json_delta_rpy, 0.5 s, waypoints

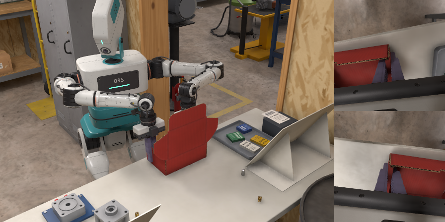R 535 14 848, 11 2 -99, -21 98 -1, 9. L 487 219 839, 11 2 -99, -21 98 0, 9. Base. Camera 1782 -432 1812, -81 34 -49, 39 92 -2

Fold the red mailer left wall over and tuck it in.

{"right": {"position": {"x": -7.9, "y": 27.3, "z": -4.0}, "rotation": {"roll": 0.0, "pitch": 0.0, "yaw": -4.8}, "grip": 0.23}, "left": {"position": {"x": 12.5, "y": 29.4, "z": -2.0}, "rotation": {"roll": 0.1, "pitch": -0.1, "yaw": -5.3}, "grip": 0.21}, "base": {"forward": 0.0, "left": -0.3, "turn_left": -0.1}}
